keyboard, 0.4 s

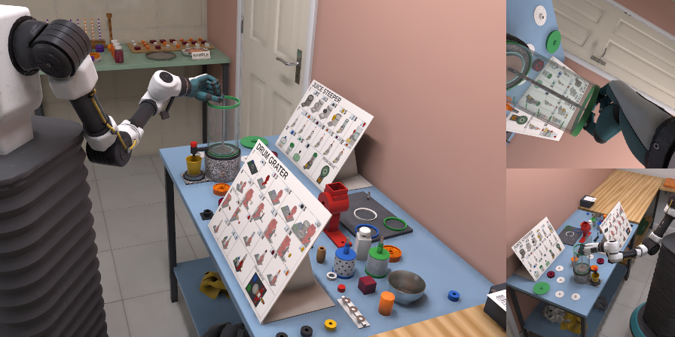R -71 539 1573, 96 26 -7, 6 3 100, 0, tips 18 36 106, 19 52 108, 6 45 62, -10 43 55, -22 42 50. Base. Camera 822, 2 45 89, 100 -4 0

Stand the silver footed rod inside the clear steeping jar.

> z9 thumb 0 -5 0 index -1 12 0 middle 0 -1 5 ring 0 -3 5 little 0 -2 5
